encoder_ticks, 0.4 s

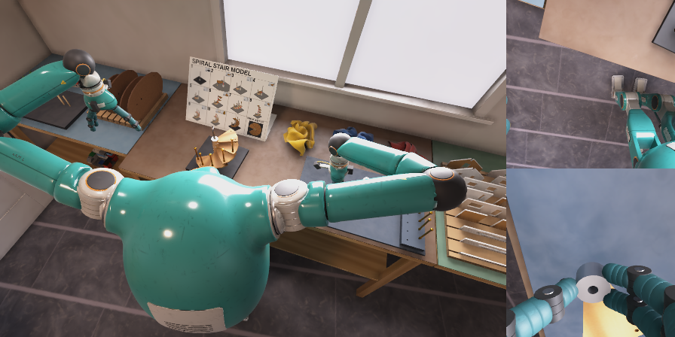R joints 77 115 -86 138 84 -73 57, 252 -441 126, -4 -19 -98, 97 -25 1, 18, tips 0 -18 145, 12 17 146, -12 17 146. L joints 89 100 -50 123 -63 102 -40, 321 331 326, 0 1 -100, 0 -100 -1, 126, tips 0 75 145, 12 -74 147, -12 -74 147. Torso joints 476. Base. Camera -289 -164 992, 57 3 -82, 6 -100 0
2928,3356,1065,3619,3004,1214,2698,18,0,-18,145,12,17,146,-12,17,146,3058,3184,1476,3450,1336,3212,1595,126,0,75,145,12,-74,147,-12,-74,147,476,0,0,2048

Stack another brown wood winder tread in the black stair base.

3038,3141,1160,3607,3079,1067,2747,3,0,-1,138,12,4,141,-12,4,141,3057,3185,1475,3450,1336,3211,1594,126,0,75,145,12,-74,147,-12,-74,147,476,0,0,2048
